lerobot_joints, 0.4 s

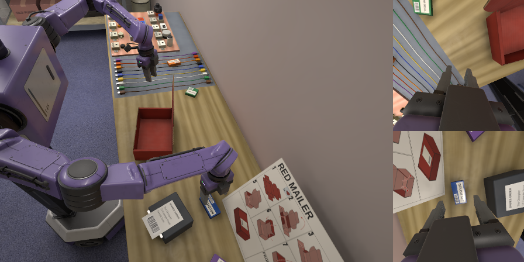R joints 96 35 69 54 -55 -96 117, 658 -348 112, 4 -14 -99, -94 -34 1, 71. L joints 108 63 72 118 -58 -97 48, 462 242 152, 8 -1 -100, -57 -82 -4, 34. Torso joints 788. Base. Camera 488 -613 832, 16 59 -79, 98 -15 9
{"right_j1.pos": 96.5, "right_j2.pos": 34.6, "right_j3.pos": 69.4, "right_j4.pos": 54.0, "right_j5.pos": -55.3, "right_j6.pos": -95.6, "right_j7.pos": 117.4, "right_grip.pos": 75, "left_j1.pos": 107.7, "left_j2.pos": 63.5, "left_j3.pos": 71.6, "left_j4.pos": 118.3, "left_j5.pos": -58.5, "left_j6.pos": -97.1, "left_j7.pos": 48.5, "left_grip.pos": 36, "t1.pos": 788.0, "forward.pos": 0.0, "left.pos": 0.0, "turn_left.pos": 0.0}

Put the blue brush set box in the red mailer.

{"right_j1.pos": 89.0, "right_j2.pos": 31.9, "right_j3.pos": 71.4, "right_j4.pos": 42.9, "right_j5.pos": -49.1, "right_j6.pos": -91.6, "right_j7.pos": 107.0, "right_grip.pos": 75, "left_j1.pos": 107.8, "left_j2.pos": 63.7, "left_j3.pos": 71.6, "left_j4.pos": 118.5, "left_j5.pos": -58.5, "left_j6.pos": -97.1, "left_j7.pos": 48.5, "left_grip.pos": 36, "t1.pos": 788.1, "forward.pos": 0.1, "left.pos": 0.0, "turn_left.pos": 0.0}
